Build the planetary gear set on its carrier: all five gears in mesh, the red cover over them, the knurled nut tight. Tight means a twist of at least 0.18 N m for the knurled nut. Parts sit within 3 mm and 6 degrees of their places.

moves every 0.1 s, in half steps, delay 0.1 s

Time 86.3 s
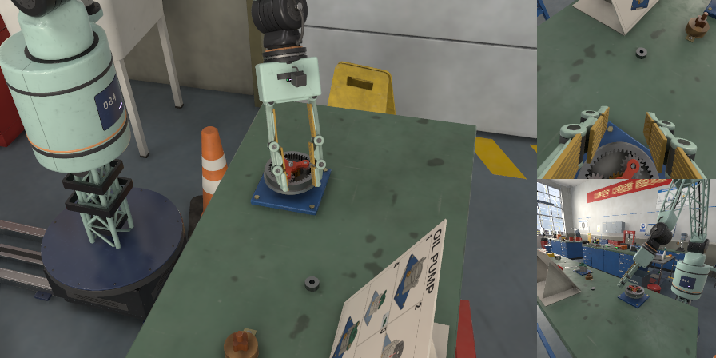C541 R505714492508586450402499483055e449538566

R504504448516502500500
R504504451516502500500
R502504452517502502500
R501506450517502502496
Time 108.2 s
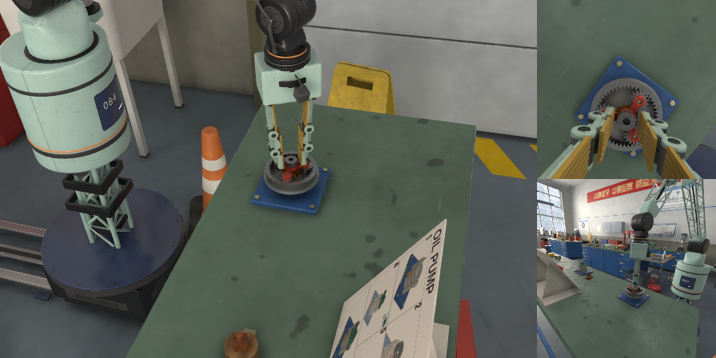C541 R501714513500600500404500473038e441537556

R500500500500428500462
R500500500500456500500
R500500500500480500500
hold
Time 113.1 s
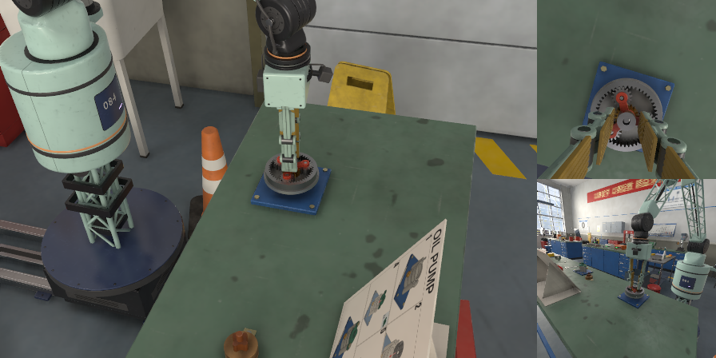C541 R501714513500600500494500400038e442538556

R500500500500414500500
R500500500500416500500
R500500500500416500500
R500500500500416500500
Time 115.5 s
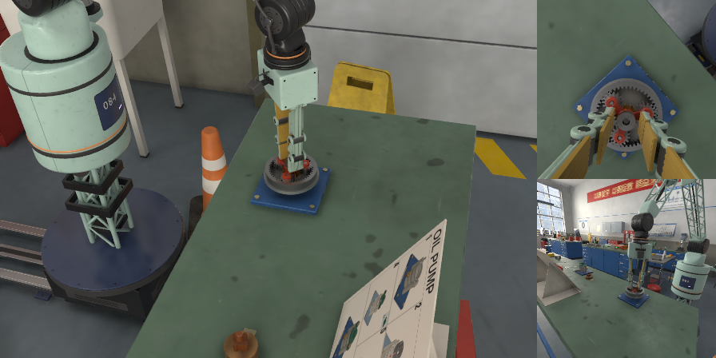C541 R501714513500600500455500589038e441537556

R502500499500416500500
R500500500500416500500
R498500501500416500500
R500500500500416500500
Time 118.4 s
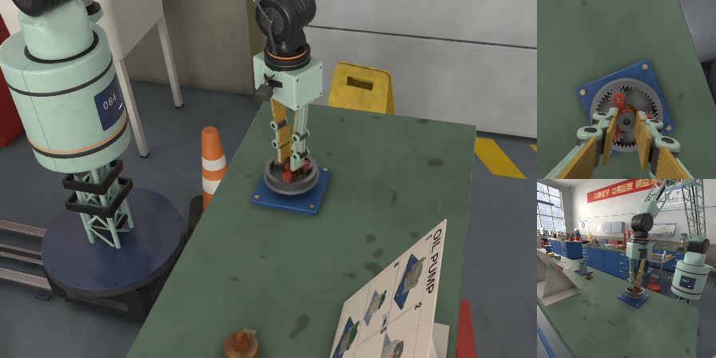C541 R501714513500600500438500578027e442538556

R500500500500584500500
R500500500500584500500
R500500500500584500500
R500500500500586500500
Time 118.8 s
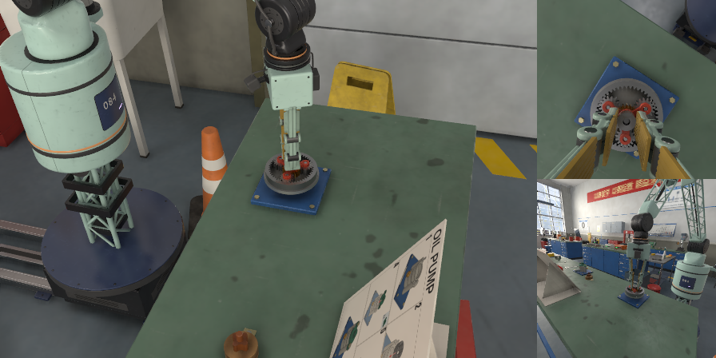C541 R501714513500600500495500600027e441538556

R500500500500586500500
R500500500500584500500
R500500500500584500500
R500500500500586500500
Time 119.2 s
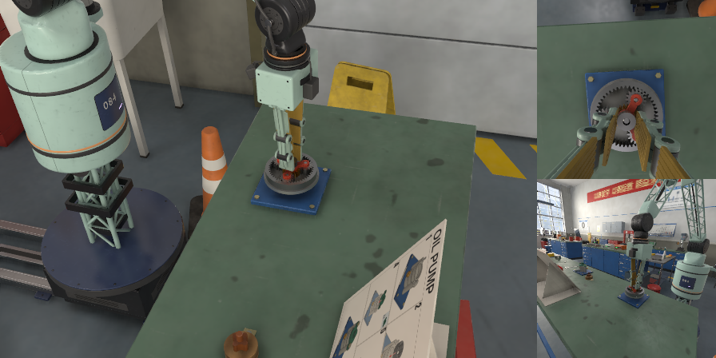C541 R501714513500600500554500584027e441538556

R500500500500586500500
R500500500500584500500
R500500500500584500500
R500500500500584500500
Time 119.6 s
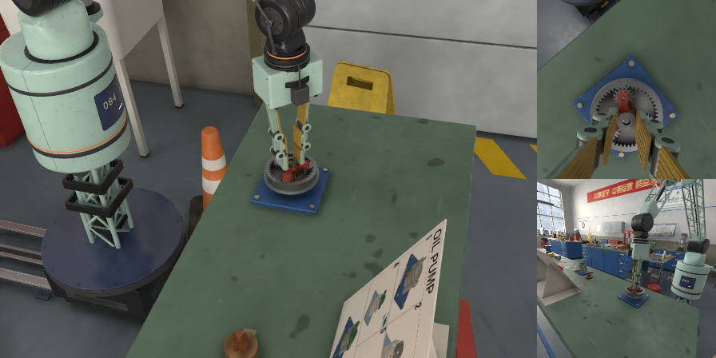C541 R501714513500600500593500538027e442538556

R500500500500586500500
R500500500500584500500
R500500500500584500500
R500500500500586500500
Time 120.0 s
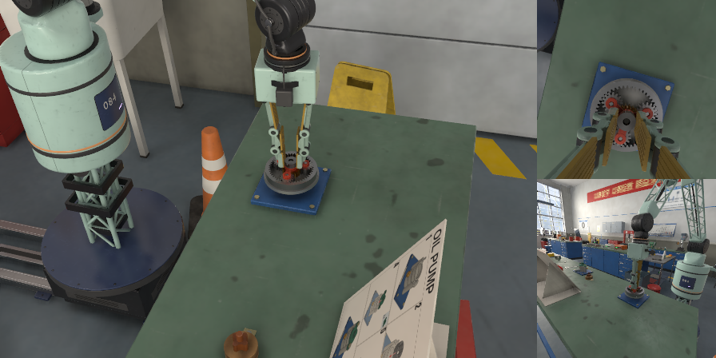C541 R501714513500600500597500477027e442538556

R500500500500586500500
R500500500500584500500
R500500500500584500500
R500500500500586500500
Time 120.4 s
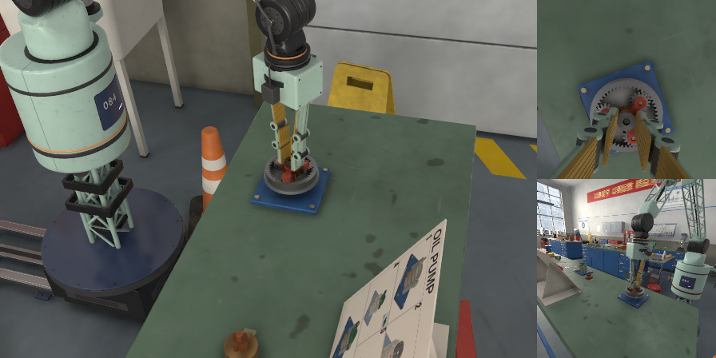C541 R501715513500600500566500425027e442538556

R500500500500586500500
R500500500500584500500
R500500500500584500500
R500500500500586500500
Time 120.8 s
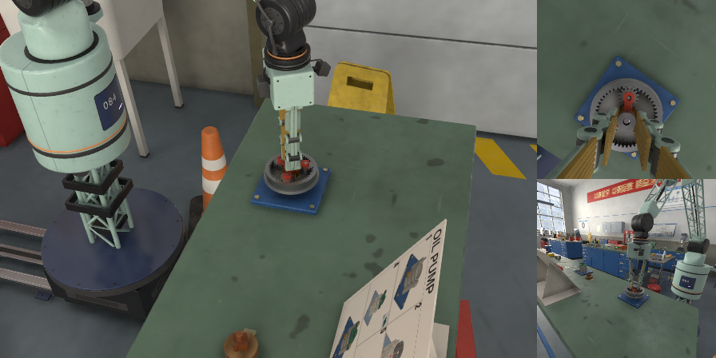C541 R501715513500600500511500401027e442538556

R500500500500566500515
R500500500500504500511
R500498500500444500500
R500498500500416500500
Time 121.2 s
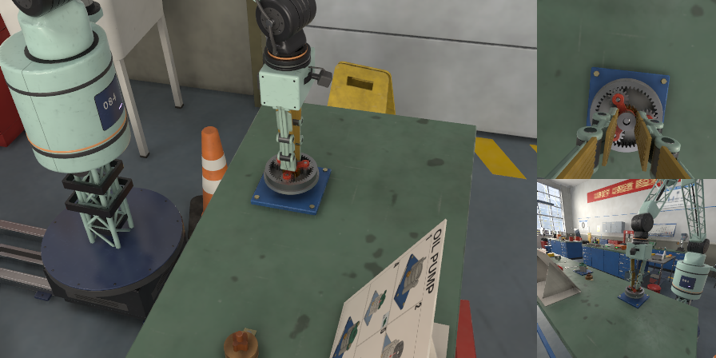C541 R501715513500600500472500404031e442538556

R500500500500414500500
R500502500500416500500
R500500500500416500500
R500500500500416500500
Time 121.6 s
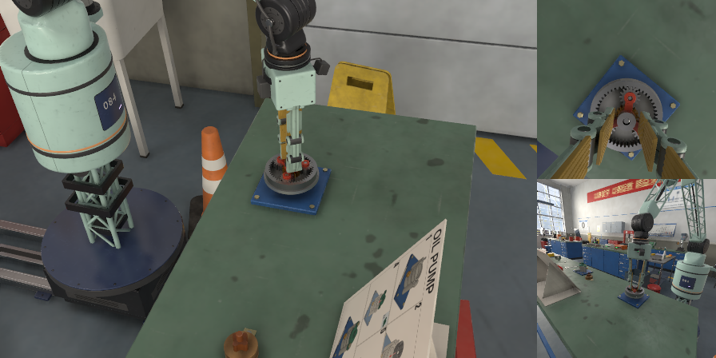C541 R501715513500600500532500405038e442538556

R500500500500416500500
R500500500500416500500
R500500500500414500500
R500500500500416500500
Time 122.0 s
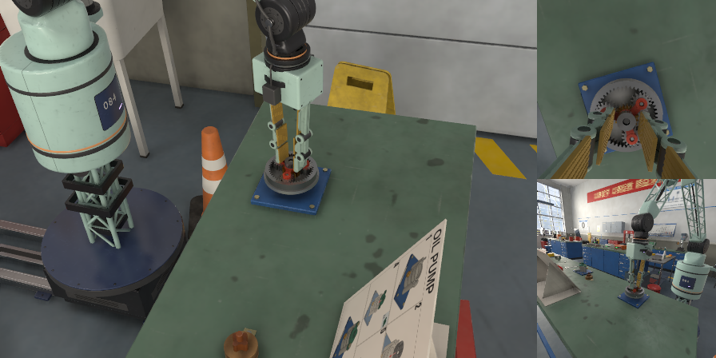C541 R501715513500600500581500441038e442538556

R500500500500416500500
R499500498500416500500
R499500498500416500500
R500500500500416500500
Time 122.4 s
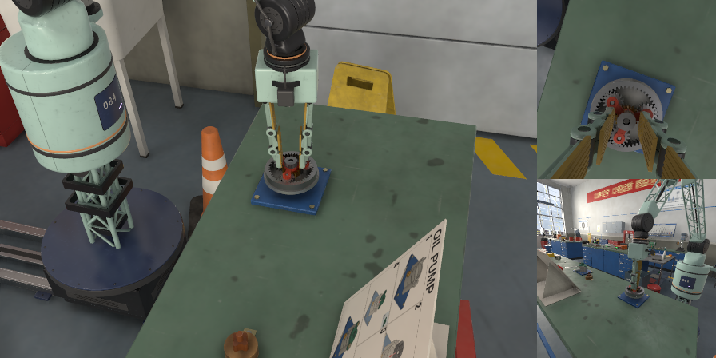C541 R501714513500600500600500498038e441537556

R501500502500416500500
R500500500500416500500
R500500500498416501500
R500500500498416501500
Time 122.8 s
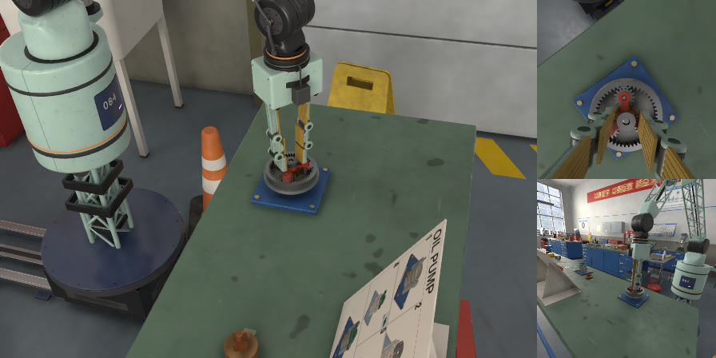C541 R501715513500600500583500556038e441538556

R500500500500416500500
R499500498500416500500
R500498500500416500500
R501498502500416500500
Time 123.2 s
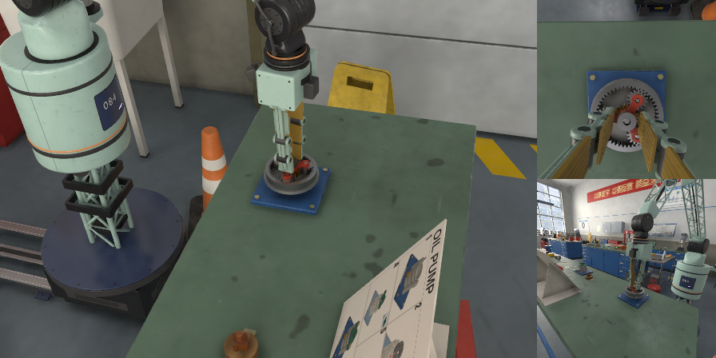C541 R501715512500600500536500593038e441538556

R500500500500416500500
R500502500500416500500
R500500500500416500500
R500500500500418500462
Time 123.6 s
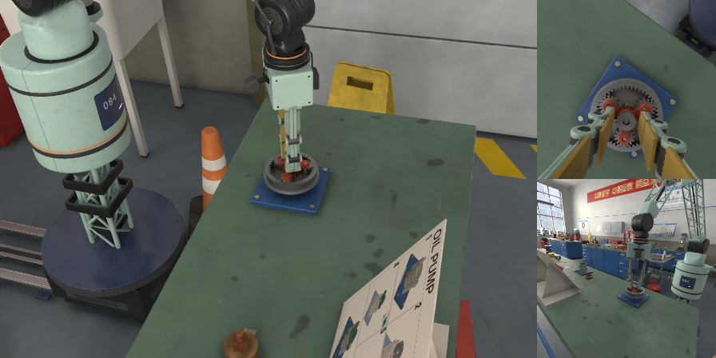C541 R501714513500600500476500597038e441537556

R500500500500436500500
R500500500500464500500
R500500500500486500500
hold
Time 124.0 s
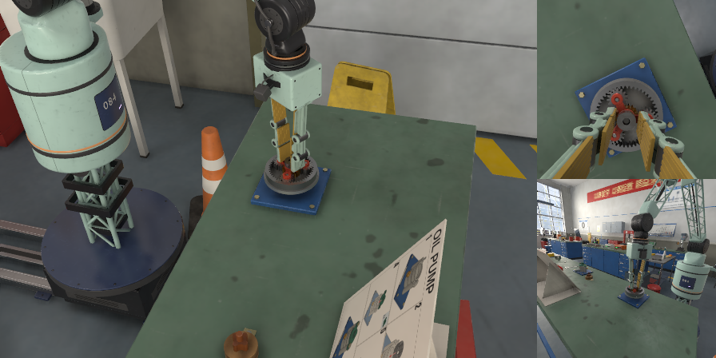C541 R501715513500600500436500577028e441538556

hold
R500500500500500500500
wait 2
R500500500500534500500
R500500500500568500500
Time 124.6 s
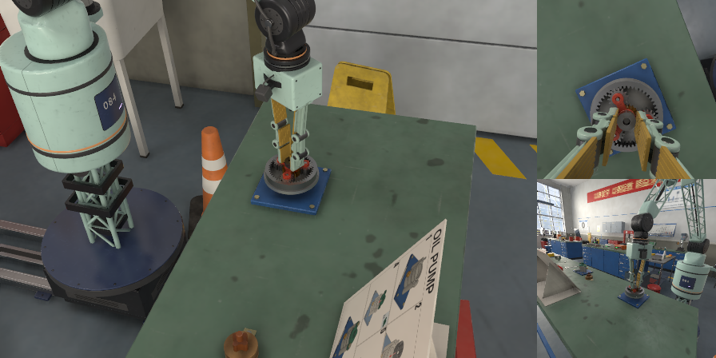C541 R501715513500600500434500575026e442538556

R500500500500586500500
R500500500500586500500
R500500500500586500500
R500500500500584500500
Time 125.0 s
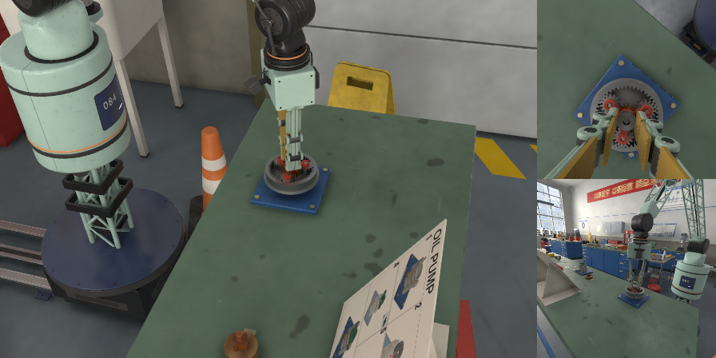C541 R501715513500600500483500599026e442538556

R500500500500586500500
R500498500500586500500
R500498500500586500500
R500498500500586500500
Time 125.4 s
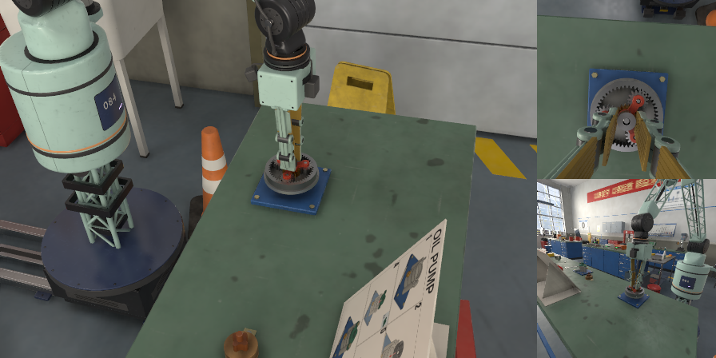C541 R501715513500600500544500590026e442538556

R500498500500586500500
R500498500500586500500
R500498500500584500500
R500498500500584500500
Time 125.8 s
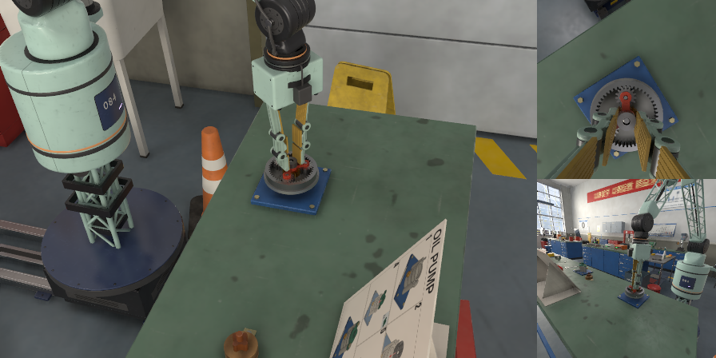C541 R501715513500600500588500548026e442538556

R500498500500586500500
R500498500500586500500
R500498500500586500500
R500498500500586500500
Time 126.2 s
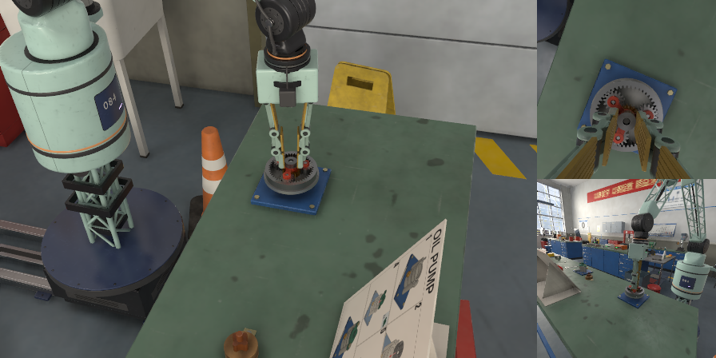C541 R501715513500600500599500488027e442538556

R500498500500574500500
R500498500500560500500
R500500500500542500500
R500500500499528498500
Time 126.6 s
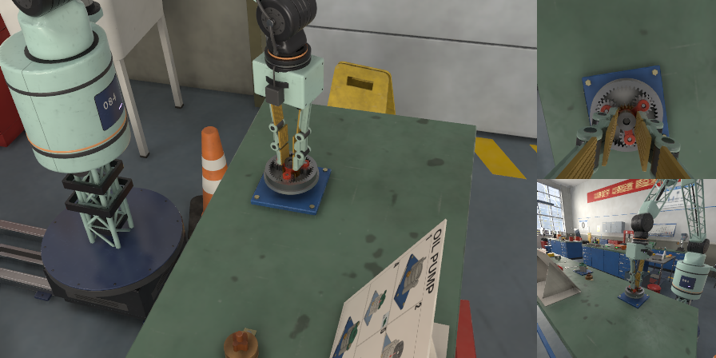C541 R501715513499600500580500441027e442538556

R500500500499516498500
R500500500500508500500
R500500500501504502500
R500500500500504500500
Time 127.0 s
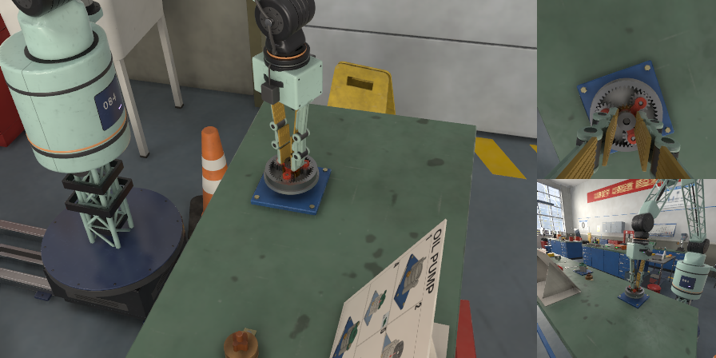C541 R501715513500600499572499430027e442538556

R500498500500504500500
hold
hold
hold
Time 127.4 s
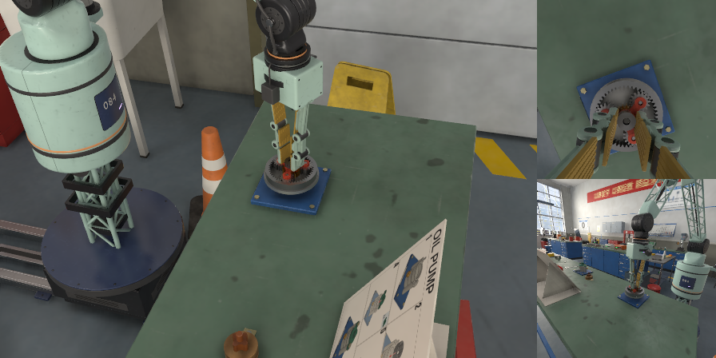C541 R501715513500600500571500429026e442538556

hold
hold
hold
R500498500500502500514
R500498500500502500511
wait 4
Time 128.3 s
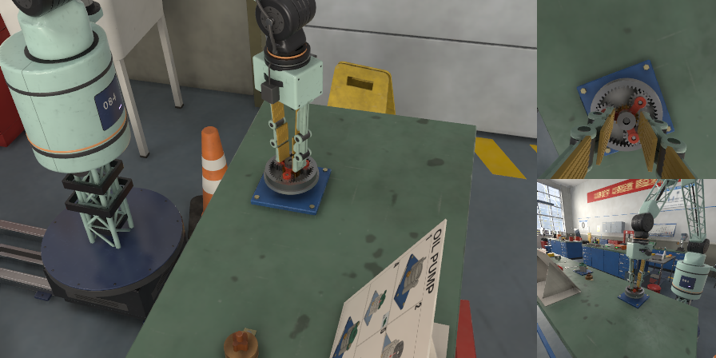C541 R501714513500600499570500429038e442537556

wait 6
R500502500500500500462
hold
hold
hold
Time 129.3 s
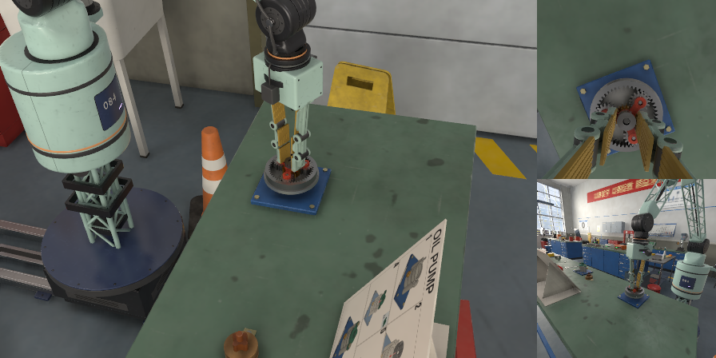C541 R501715513500600500570500429027e442538556

hold
hold
R500498500500506500500
R500498500502526499500
R500498500502544499500
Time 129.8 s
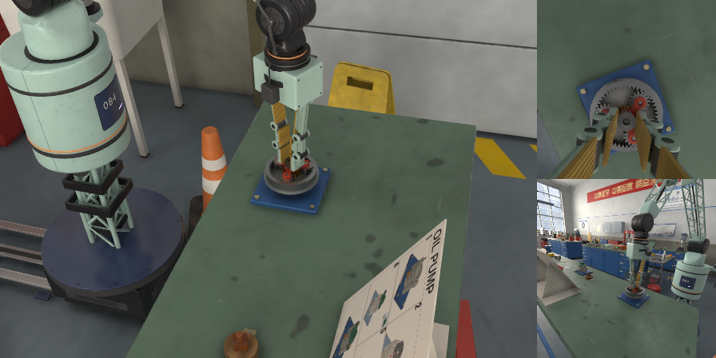C541 R501715513500600499569500428026e442538556

R499498498500550500500
R500498500500544500500
R500498500500534500500
R500498500500520500500
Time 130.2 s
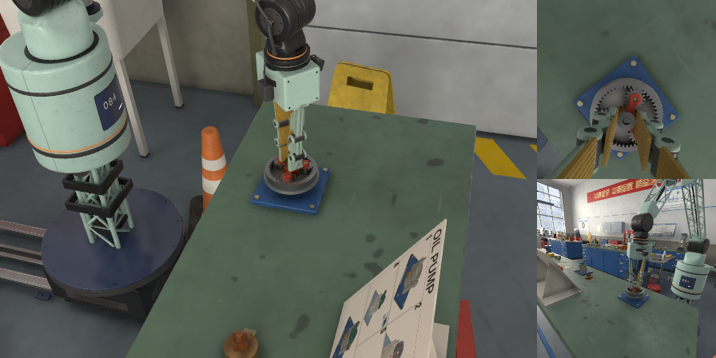C541 R501715513500600500545500411027e442538556

R500498500500512500500
R500498500500508500500
R500498500500506500500
hold
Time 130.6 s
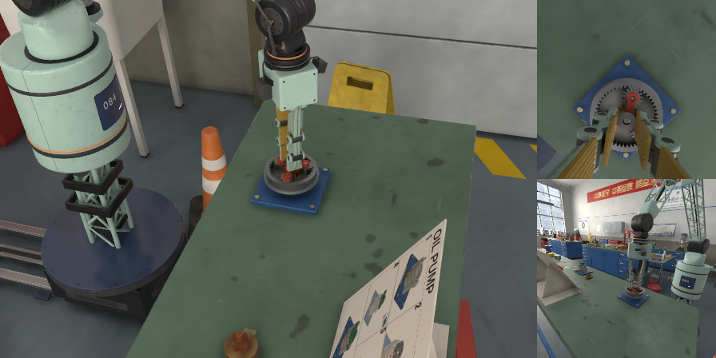C541 R501715513500600500536500407027e442538556

R500498500500504500500
hold
hold
hold
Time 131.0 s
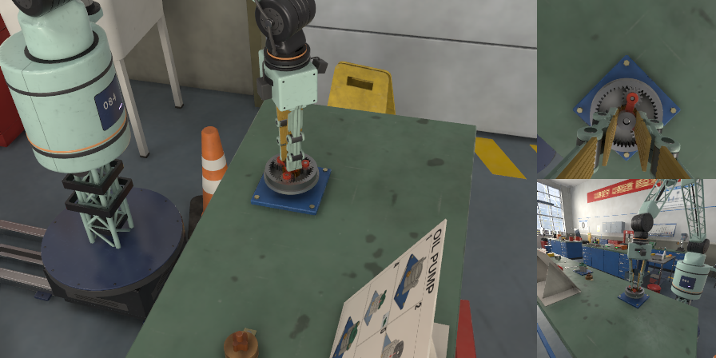C541 R501715513500600500534500406027e442538556

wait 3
R500496500500502500515
R500496500500502500511
hold
hold
R500502500
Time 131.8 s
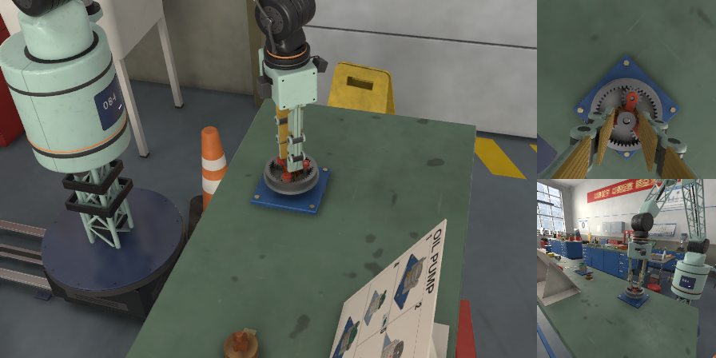C541 R501714513500600500534500406038e441537556

hold
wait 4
R500502500
hold
hold
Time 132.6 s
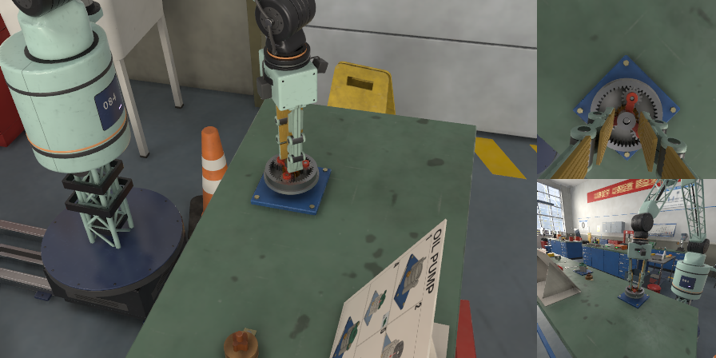C541 R501714513500600500533500406038e441538556

hold
R500474500500500500522
R500446500
R498416501
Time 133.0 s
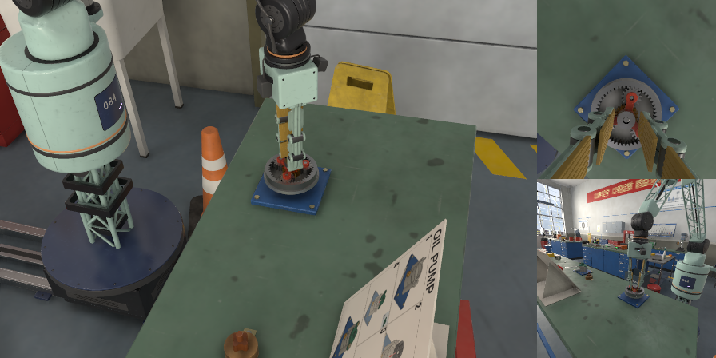C541 R501711512500600500533500406038e441537556

R500408500
R500420500
R500442500
R500474500
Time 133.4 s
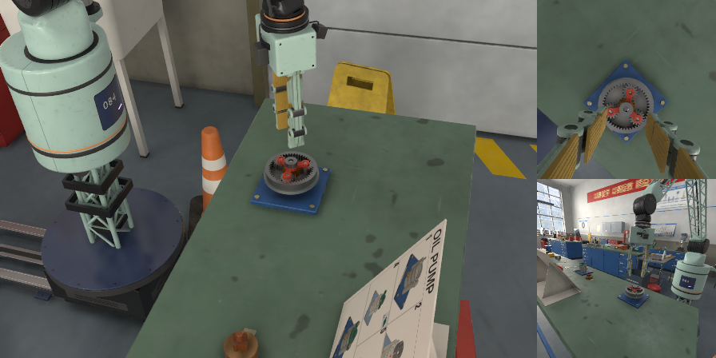C541 R501694513501600499533499406060e433528562

R500490500
hold
hold
hold
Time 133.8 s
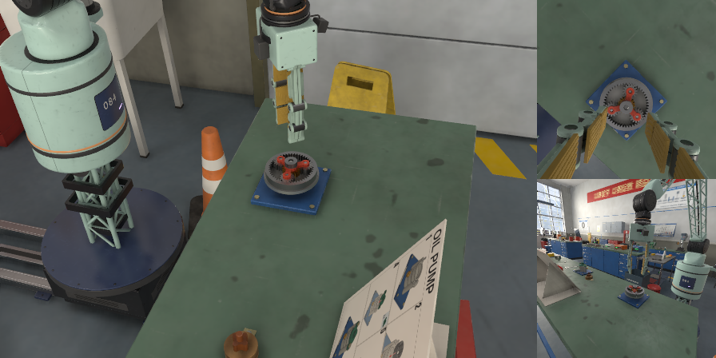C541 R501692513500600500533500406060e431527563

hold
hold
hold
hold
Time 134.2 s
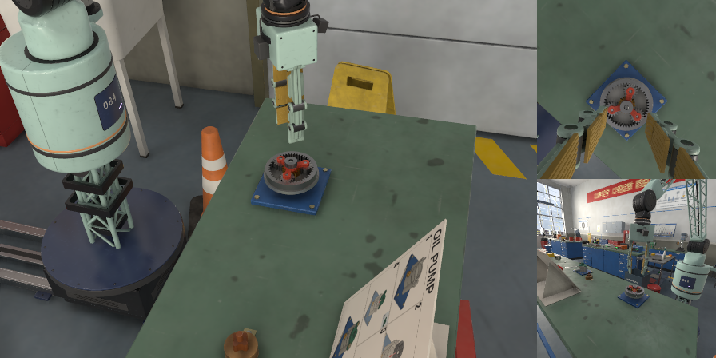C541 R501692513500600500533500406060e431527563

hold
hold
hold
hold
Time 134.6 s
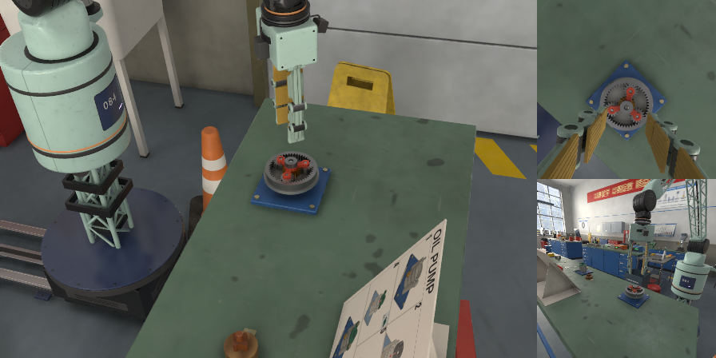C541 R501692513500600500533500406060e431527563

done
